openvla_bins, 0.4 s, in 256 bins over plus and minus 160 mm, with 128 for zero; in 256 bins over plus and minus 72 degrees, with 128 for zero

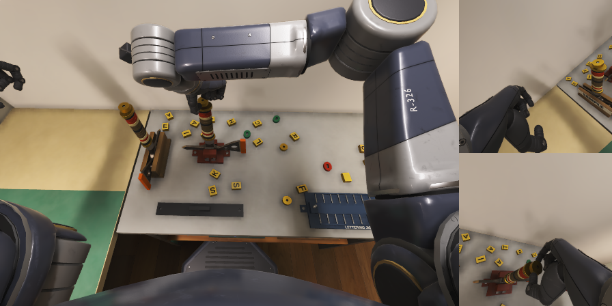R -66 -126 516, 0 50 87, 46 -77 44, 11, tips 18 29 107, 17 65 108, 7 45 63, -10 43 56, -22 41 51. L -491 -122 445, 9 51 86, -19 85 -49, 26, tips 16 -19 107, 16 -75 108, 6 -44 74, -10 -40 66, -21 -39 59. Base. Head 1 60. Camera 1405, 0 -50 -87

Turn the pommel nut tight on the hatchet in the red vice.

128 127 130 128 95 70 56 127 122 128 127 134 127 128 127 131 128 127 130 128 126 130 128 128 128 128 128 128 67 128 128 128 128 128 128 128 128 128 128 128 128 128 128 128 128 128 128 128 128
